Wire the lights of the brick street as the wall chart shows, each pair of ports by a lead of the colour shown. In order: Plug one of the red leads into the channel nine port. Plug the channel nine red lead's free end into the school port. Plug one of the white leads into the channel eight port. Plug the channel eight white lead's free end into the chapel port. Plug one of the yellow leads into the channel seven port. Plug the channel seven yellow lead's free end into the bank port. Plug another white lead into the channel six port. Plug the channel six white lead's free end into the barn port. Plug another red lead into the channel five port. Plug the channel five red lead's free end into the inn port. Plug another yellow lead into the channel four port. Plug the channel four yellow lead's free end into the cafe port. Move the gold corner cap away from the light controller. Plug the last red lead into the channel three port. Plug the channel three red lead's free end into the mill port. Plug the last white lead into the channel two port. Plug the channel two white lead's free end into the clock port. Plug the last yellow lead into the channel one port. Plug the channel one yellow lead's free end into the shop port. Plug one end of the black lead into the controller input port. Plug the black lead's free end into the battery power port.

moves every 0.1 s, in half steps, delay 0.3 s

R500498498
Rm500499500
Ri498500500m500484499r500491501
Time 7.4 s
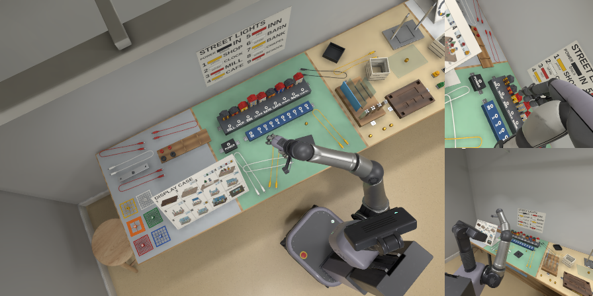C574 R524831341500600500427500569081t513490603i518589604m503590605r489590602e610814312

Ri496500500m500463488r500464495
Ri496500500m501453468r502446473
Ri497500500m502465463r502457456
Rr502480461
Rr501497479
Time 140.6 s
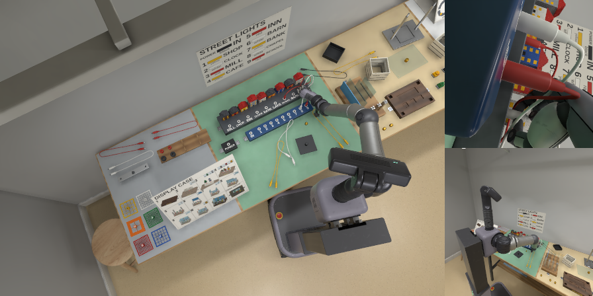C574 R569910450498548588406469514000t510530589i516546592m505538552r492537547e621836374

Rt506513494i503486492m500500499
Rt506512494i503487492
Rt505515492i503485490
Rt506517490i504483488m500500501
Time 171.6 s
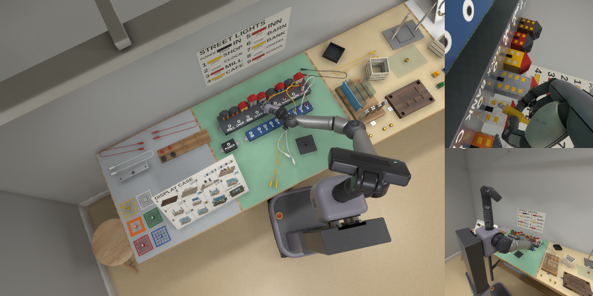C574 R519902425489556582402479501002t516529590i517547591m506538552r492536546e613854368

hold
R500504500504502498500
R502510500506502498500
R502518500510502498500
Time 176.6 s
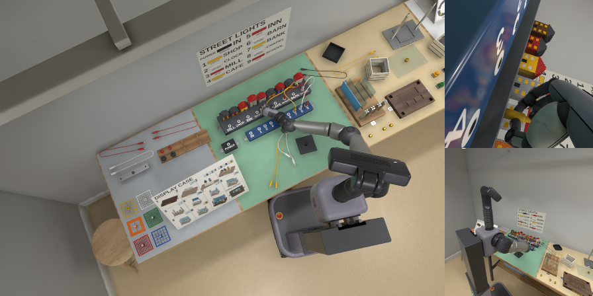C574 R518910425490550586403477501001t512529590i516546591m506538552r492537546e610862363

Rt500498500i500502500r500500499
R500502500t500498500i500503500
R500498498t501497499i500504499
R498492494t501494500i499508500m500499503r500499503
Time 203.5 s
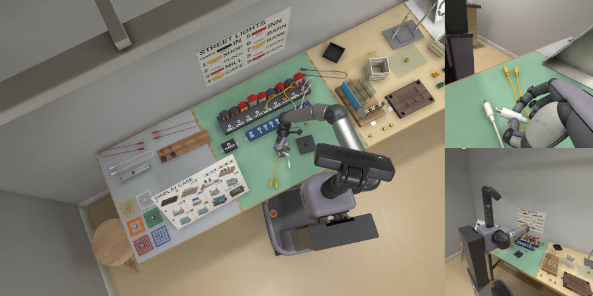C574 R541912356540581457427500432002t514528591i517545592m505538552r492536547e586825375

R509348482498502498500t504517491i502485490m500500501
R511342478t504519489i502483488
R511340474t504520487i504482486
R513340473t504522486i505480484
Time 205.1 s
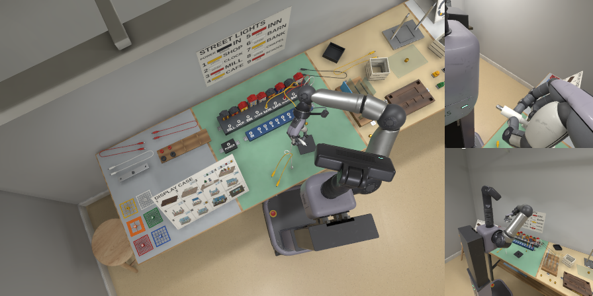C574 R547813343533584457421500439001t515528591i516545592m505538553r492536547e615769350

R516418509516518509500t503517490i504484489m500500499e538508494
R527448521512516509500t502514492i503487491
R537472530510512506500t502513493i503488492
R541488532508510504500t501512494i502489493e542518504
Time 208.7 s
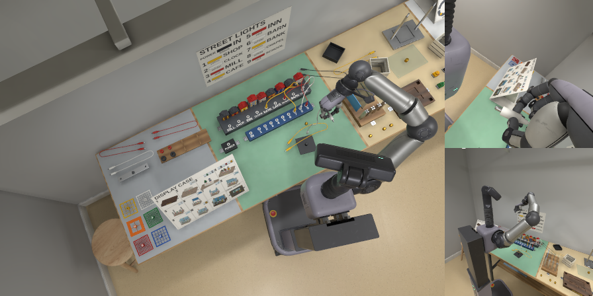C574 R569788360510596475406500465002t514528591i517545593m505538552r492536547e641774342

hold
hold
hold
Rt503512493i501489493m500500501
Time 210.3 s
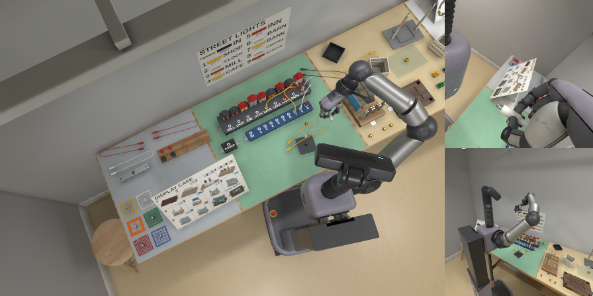C574 R569788360510596475406500465002t516528591i516545592m505538553r492536547e641774342

hold
hold
hold
hold
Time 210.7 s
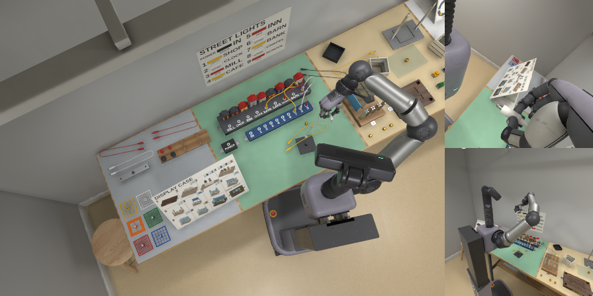C574 R569788360510596475406500465002t516528591i516545592m505538553r492536547e641774342

Rt500512494
hold
hold
hold
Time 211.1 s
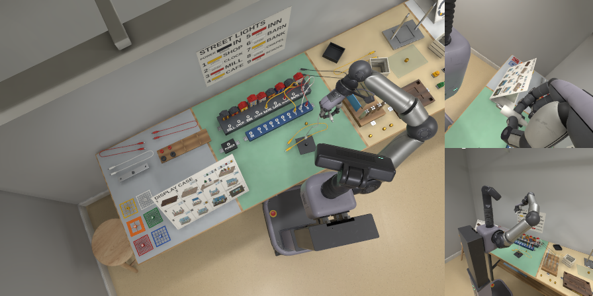C574 R569788360510596475406500465002t516528591i516545592m505538553r492536547e641774342

hold
hold
hold
hold
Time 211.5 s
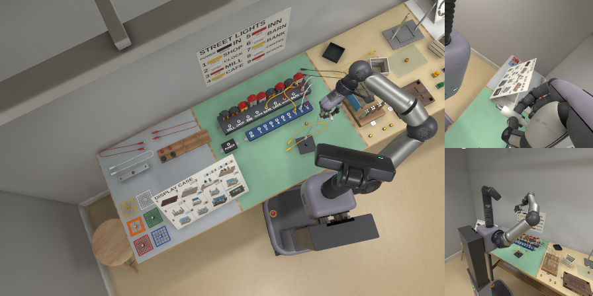C574 R569788360510596475406500465002t515528591i516545592m505538553r492536547e641774342

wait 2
B499495500
B496483500
B493468501
B490456501
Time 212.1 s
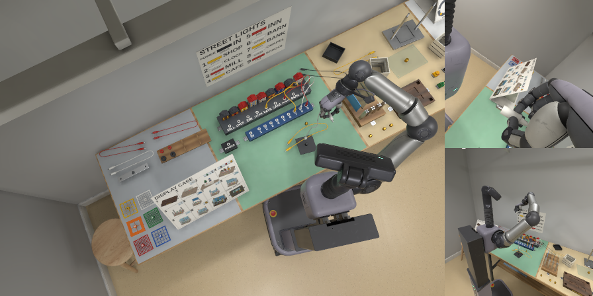C574 R569788360510596475406500465002t515528591i516545592m505538553r492536547e641774342

B489450500
B489450500
B491458501
B493471501
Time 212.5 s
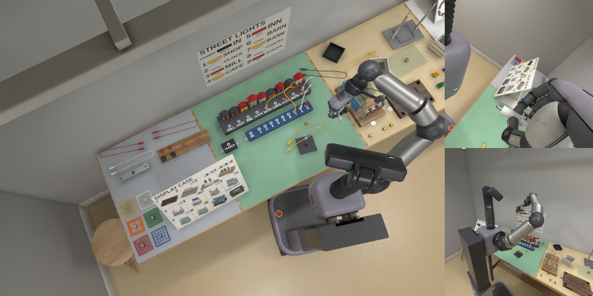C574 R580788360510596475406501465002t515528591i516545592m505538553r492536547e653774342

R484500499 B497487500
hold
hold
hold
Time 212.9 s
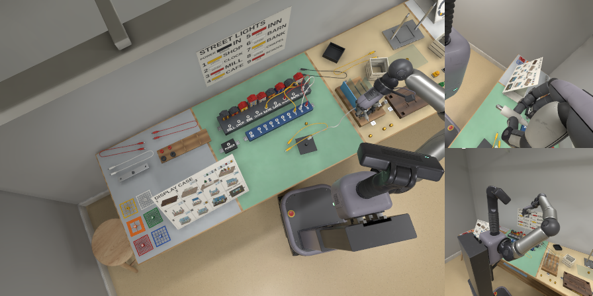C574 R601788360509596475406500465002t515528591i516545592m505538553r492536547e672773342

hold
hold
hold
hold
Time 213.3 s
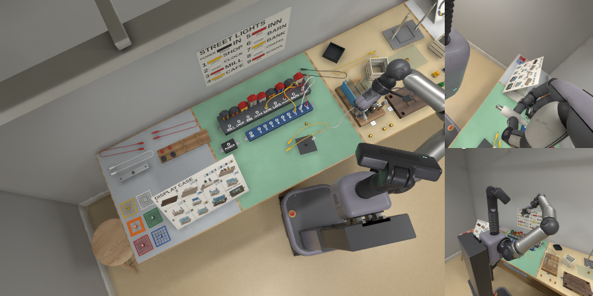C574 R599788360510596475406501465002t515528591i516545592m505538553r492536547e672773342

hold
hold
Rt500511495
hold
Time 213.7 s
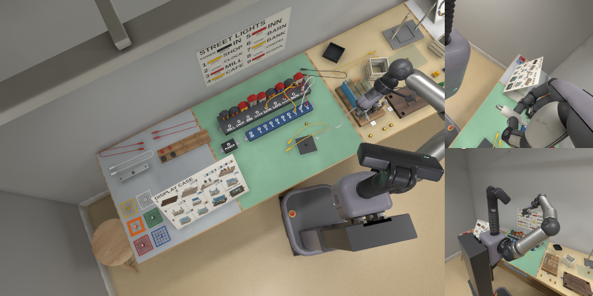C574 R600788360510596475406500465002t515528591i516545592m505538553r492536547e672774342

hold
hold
hold
hold
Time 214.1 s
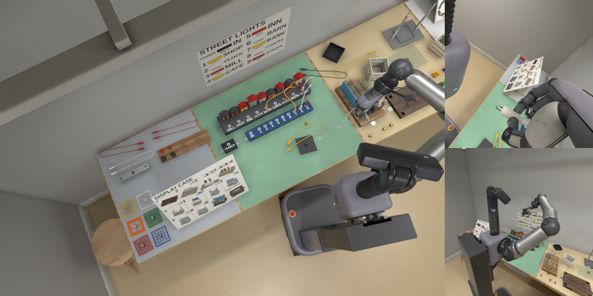C574 R601788360510596475406500465002t515528591i516545592m505538553r492536547e673774342

hold
hold
hold
hold
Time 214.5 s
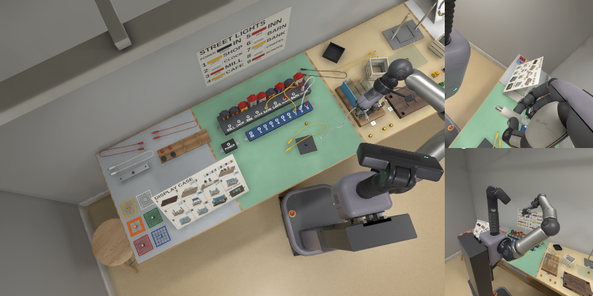C574 R601788360510596475406500465002t514528591i516545592m505538553r492536547e673774342

hold
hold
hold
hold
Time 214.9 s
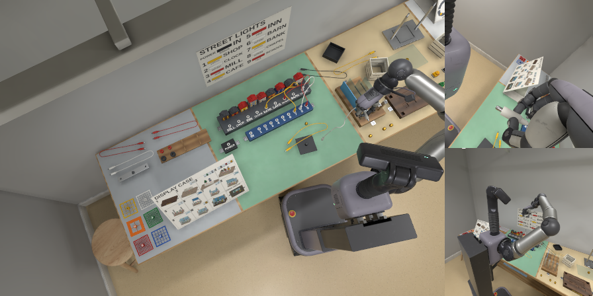C574 R601788360510596475406500465002t514528591i516545592m505538553r492536547e673774342

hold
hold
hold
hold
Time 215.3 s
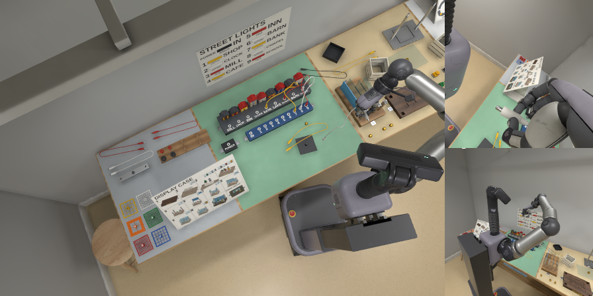C574 R601788360510596475406500465002t514528591i516545592m505538553r492536547e673774342

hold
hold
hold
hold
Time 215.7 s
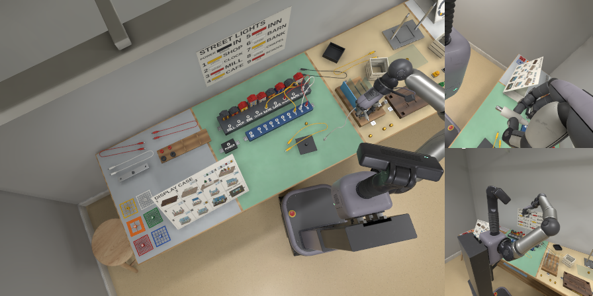C574 R601788360510596475406500465002t514528591i516545592m505538553r492536547e673774342

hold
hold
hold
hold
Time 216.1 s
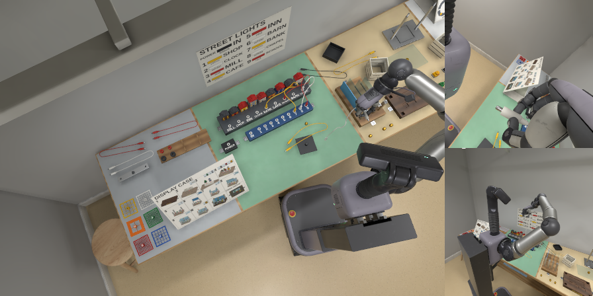C574 R601788360510596475406500465002t514528591i516545592m505538553r492536547e673774342

R498514498500502500500
R498532500502504500500e520518505
R500564504504510502500e538536510
R500592510508516502500e548544508
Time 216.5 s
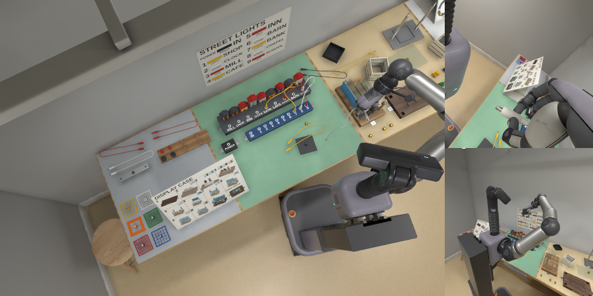C574 R601788360510596475406500465002t514528591i516545592m505538553r492536547e673774342

R497618524510520504500
R494632538514524507500t501514493i503486491
R487638555518526511500t501516491i503485489
R485636571521526513500t502518490i504483487
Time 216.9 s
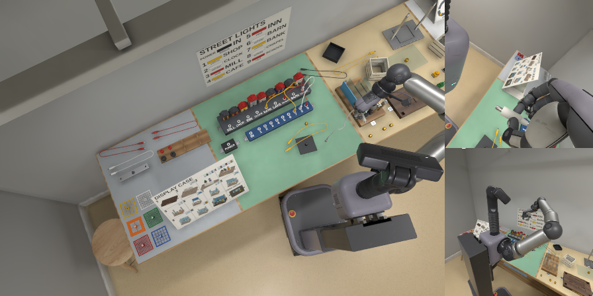C574 R601797361508597476405500469002t514528591i516545592m505538553r492536547e677778343

R484630583525526513500t502520488i504481485
R484626591530526511500t503522486i505480483
R484622593533524512500i505479482
R484620595538524510500
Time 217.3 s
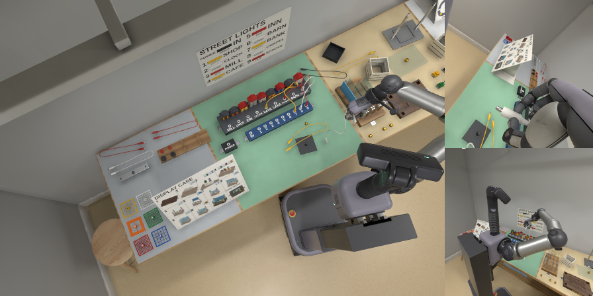C574 R599819369500599484402497483002t514528591i516545592m505538553r492536547e684786345

R482616595540524510500
R476614591542524508500
R460612584542524506500
R443606573542522506500
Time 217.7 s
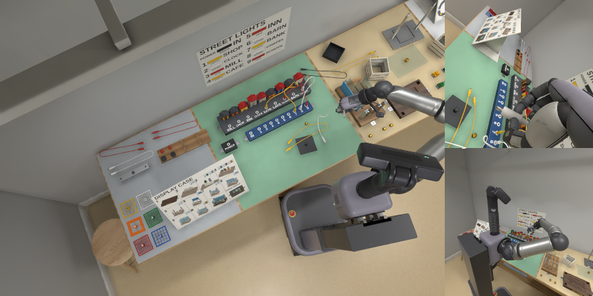C574 R596840385492600501400492496001t514528591i516545592m505538553r492536547e684791349

R421596556540518504500
R410586544538514504500e284416538
R400582537540514504500e252442529
R392586539542516502500e245488520
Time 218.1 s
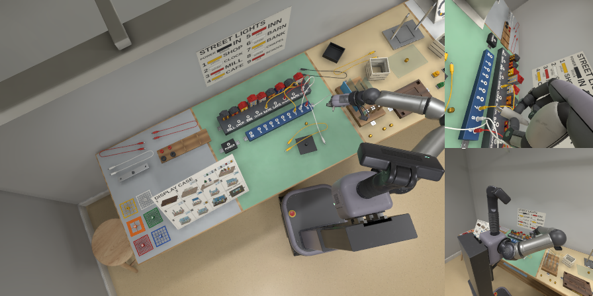C574 R591859400490596524401488508001t513528591i516545592m505538553r492536547e676789355

R390590541544516502500e251532510
R388590539546516500500t504523485i505480483e276568502
R394588531544516500500e322592502
R407586522542518498500e368606506
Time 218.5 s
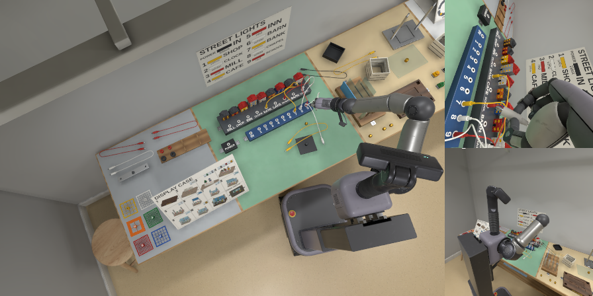C574 R575873408490589544402483513001t513528591i516545592m505538553r492536547e640779361

R427584515540520496500e407608510
R446580509536522494500e435608513
R458574504532520493500e455606514
R466566502528520493500e471598513
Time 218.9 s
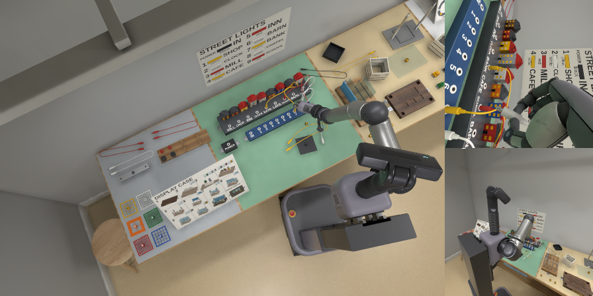C574 R558888414495576564404479517001t513528591i516545592m505538553r492536547e609791362

R474554499522516495500e480586509
R484540499516512495500t504521487i504482486e490562506
R490524498510506496500t504517490i503485490m500500499r500501499e496540504
Rt503512493i502489493
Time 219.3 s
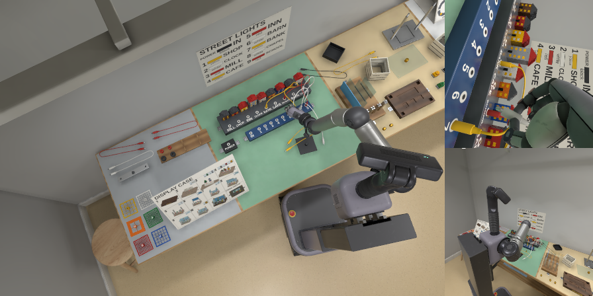C574 R550900416505563578405478524001t513528591i516545592m505538553r492536547e600808365

Rt503512494
hold
hold
hold
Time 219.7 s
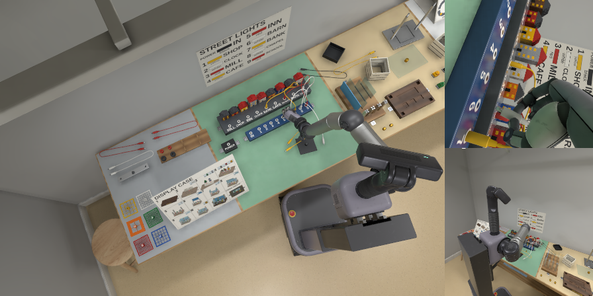C574 R548905416510557582406478527001t513528591i516545592m505538552r492537546e599817365

hold
R502498500
hold
hold
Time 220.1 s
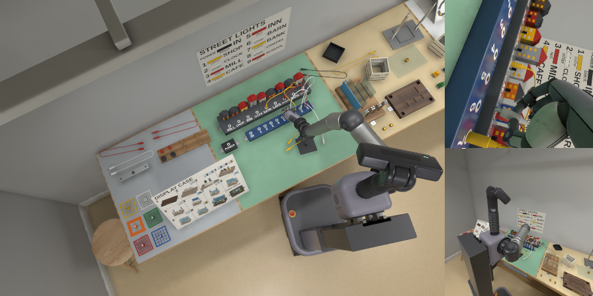C574 R548905416510557582406478527002t513527591i516545592m505538552r492537546e599817365

hold
R502500498
R502506498504502500500
R502514498506502498500e506524506
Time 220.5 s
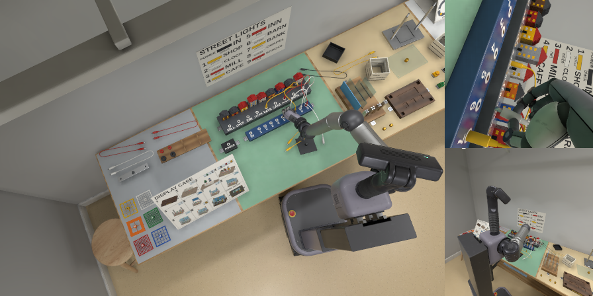C574 R549905416510557582406478527002t513527591i516545592m505538552r492537546e599817365

R500520500506502498500e508534508
R500524500e514534511
R502522500504500500500e514534511
R502520500t503513493i501490494m500500501r500499501e512526509
R500514500502500500500e516524509
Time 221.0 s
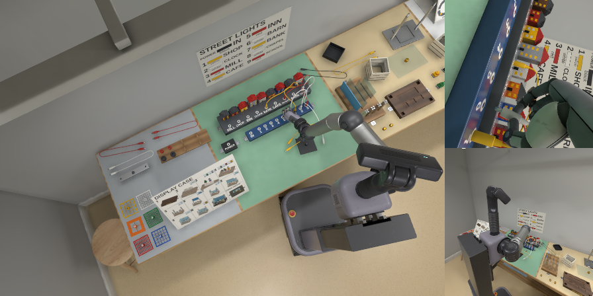C574 R549907416511555583406478527002t513527591i516545592m505538552r492537546e599820366

R500510498e516518509
hold
R500504498t504515492i501487492
Rt504517491i502485490
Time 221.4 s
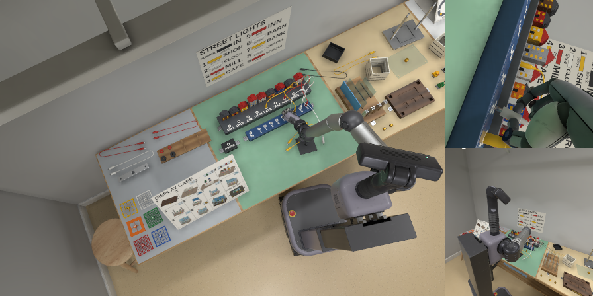C574 R549910417511553584406478527002t514527591i517545592m505538553r492536547e601825368

Rt505519489i503484488
Rt505521487i504482487
Rt505523485i505481485
Rt505523484i505480484
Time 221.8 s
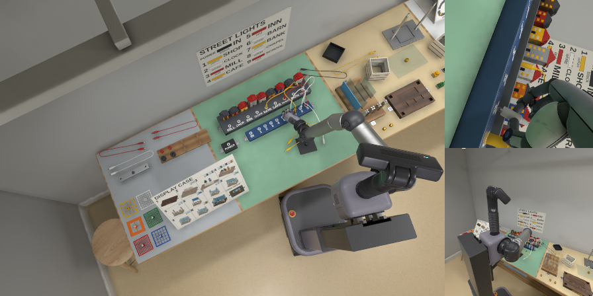C574 R549911417512553584406478527002t513527591i517545592m505538553r492536547e603826368

hold
R496502498e506504502
R494504496e510510504
R492506494e510514504
R492510492498500500500e510516504
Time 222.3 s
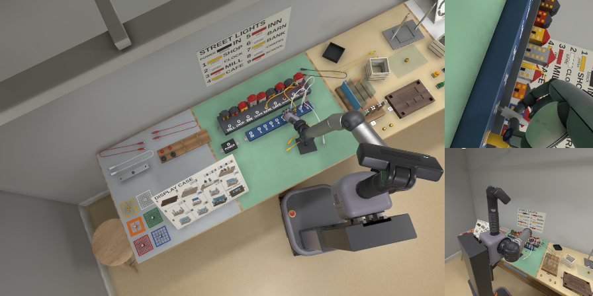C574 R549911417512553584406478527001t513528591i516545592m505538553r492536547e603826368

R492512492e512516505
R492514492e512520505
R494518492e512526505
R496518494500498502500e514526505
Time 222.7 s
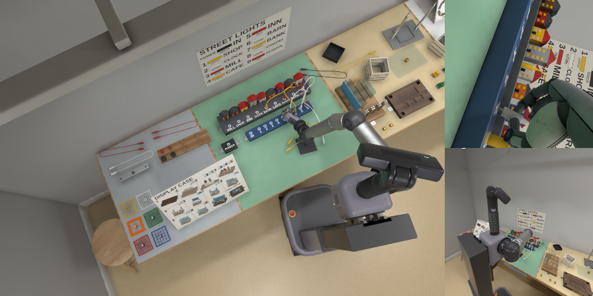C574 R549911416512553584406478527001t512528591i516545592m505538553r492536547e604828369

R498520496
R500520496500500504500
R500522496
R500518498500500504500
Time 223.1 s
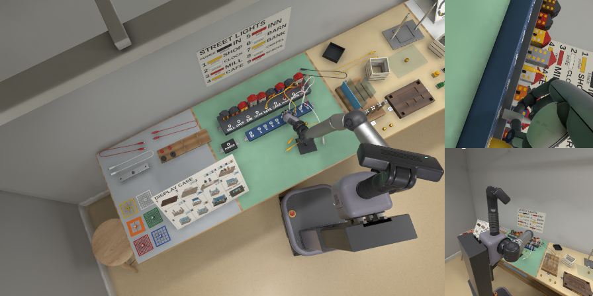C574 R548912416512553584406478527001t511528591i516545592m505538553r492536547e607830370

Rt509523485
R500520498
hold
Rt507522486i505479483
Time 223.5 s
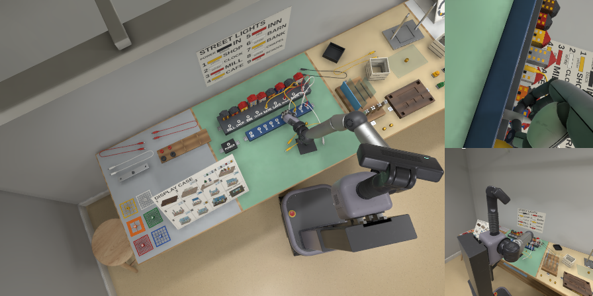C574 R548913416511553584407476527000t510529590i516545592m505538553r492536547e607832370

hold
hold
hold
R500508500
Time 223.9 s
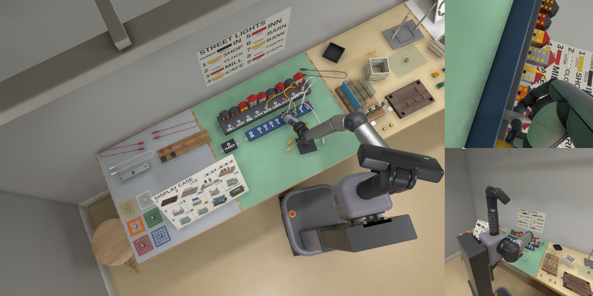C574 R548913416510552585407475527000t510529590i516545592m505538553r492536547e607833370

R500500500500500500500
R500496500
R500494500
R500492500
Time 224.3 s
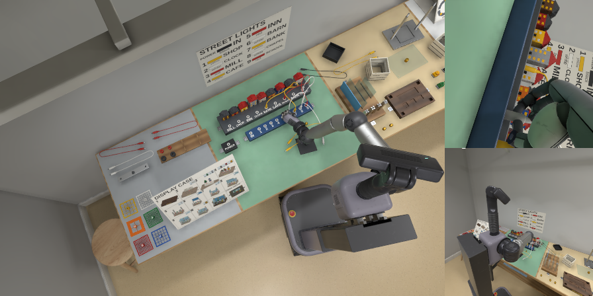C574 R548914416510553584407475527000t509529590i516545592m505538553r492536547e607833370

Rt508521487i505480484
Rt507517490i504483488m500500499r500501499
R500494498t506516491i503484489
Rt506519489i504483487
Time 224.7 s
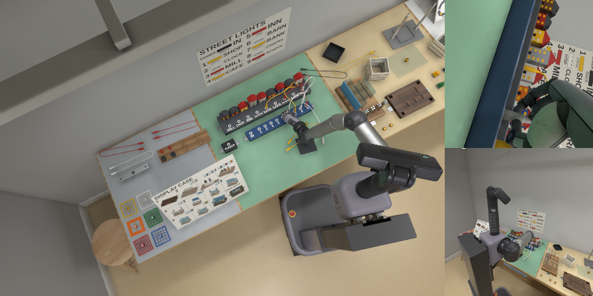C574 R548913416510553584407475527000t510529591i516545592m505538553r492536547e608832371

Rt506521487i504481485
Rt507523485i505480483r500499501
Rt507524484i505479482
Rt503513493i502488492
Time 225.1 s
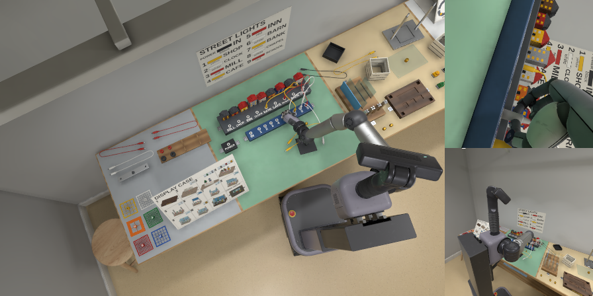C574 R548913416510553584407475527001t511528591i516545592m505538552r492537546e608831371

R500498498t499500500i500499500r500501499
R500500498t500498500i500501500
Rt500497500i499503500
R500498498t501497499i500504499
R498492494498500500500t501493499i499510499m500499503r500499502
R497482488496498500500t502496500i499510499m500498506r500499504
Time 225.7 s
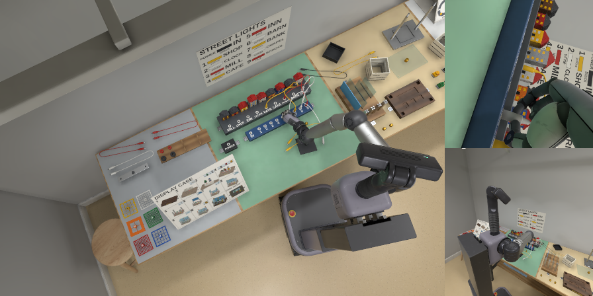C574 R548913416510553584407475527003t510526591i516546593m505538552r492537546e607831371

R493470478494498502500t503500500i499506499m500498506r500497507
R490458463488496503500m500499506
R484442449480496507500i500499500m500501505r500499505
R483428439474494507500r500500503
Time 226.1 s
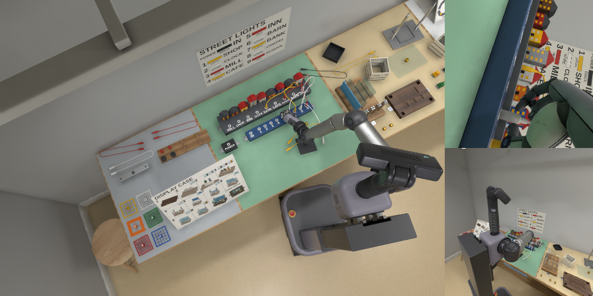C574 R548912415510554584407475527013t512520590i515555592m505537555r492536548e608830371

R479416433472492509500e526414503
R481420439474492507500m500500501e530422501
R486434451480494507500
R491456470
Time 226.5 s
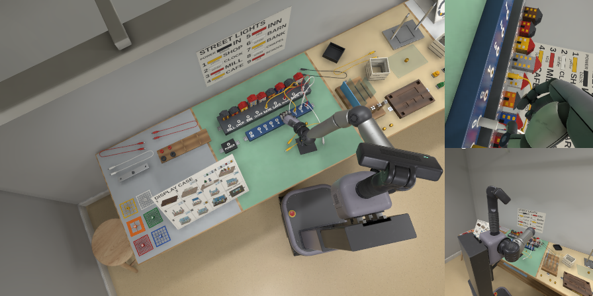C574 R546904408506562578407475527011t514523590i515556591m505537561r492534554e609820372

R495476484494498502500
hold
hold
hold
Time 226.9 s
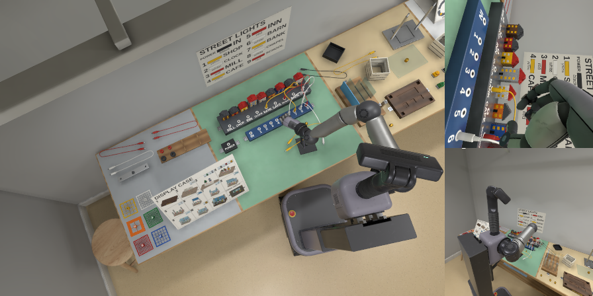C574 R544893399501571570407475527011t514523590i515556592m505537562r492534555e613809372

R504500498496494500500
R510502496492488502500
R520504493482478501500
R529508489474468499500
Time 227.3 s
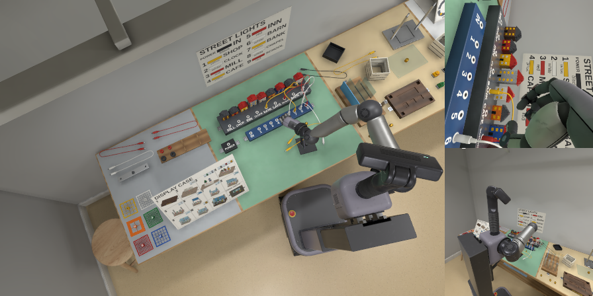C574 R543892399501572569407475527011t514523590i515556592m505536562r492534555e614808372

R537510488466458496500
R545510484458450494500
R549510484454446492500
R551512484453446488500
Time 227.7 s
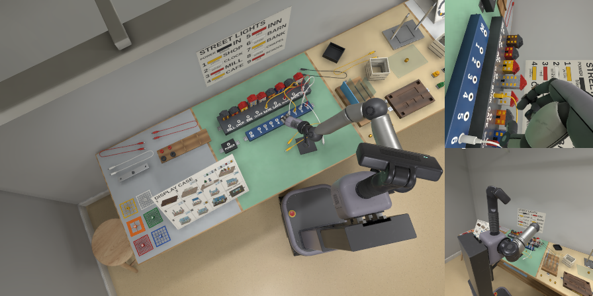C574 R545892398495576565405476521011t514523590i515556592m505536562r492534555e620807373

R551512484451446486500
R549512484451446482500
R549512484451448478500
R549512484451448476500
